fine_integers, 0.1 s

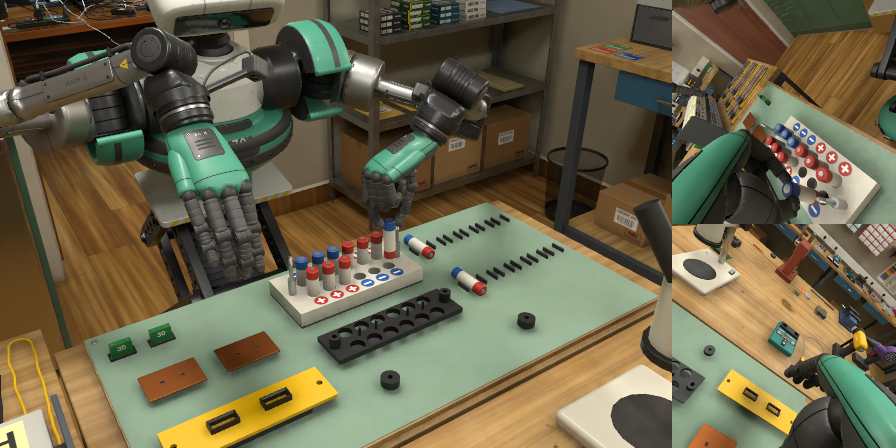R 573 -177 1091, 0 0 -100, 100 2 0, 96, tips 15 -12 123, 21 106 124, 4 106 125, -13 107 122, -28 104 102. L 491 100 999, 13 -5 -99, 24 97 -2, 5, tips 15 -33 124, 16 -61 125, 7 -45 63, -10 -43 56, -22 -41 51. Base. Camera 1207 -392 1475, -76 43 -49, 50 87 -3
57297,-17661,109094,21987,22429,2,9600,1496,-1206,12306,2111,10567,12423,395,10634,12532,-1254,10671,12162,-2815,10438,10222,49112,10004,99902,3582,29820,-541,519,1513,-3278,12410,1617,-6117,12536,679,-4476,6313,-1040,-4281,5607,-2187,-4138,5107,0,0,0

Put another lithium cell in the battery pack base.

57283,-17670,109102,21990,22428,6,9600,1492,-1200,12307,2112,10562,12425,393,10631,12533,-1256,10666,12164,-2815,10434,10224,49149,10001,98864,3540,29774,-570,0,1614,-3678,12310,1614,-5616,12335,679,-4476,6413,-1074,-4320,5620,-2148,-4138,5122,7,16,3
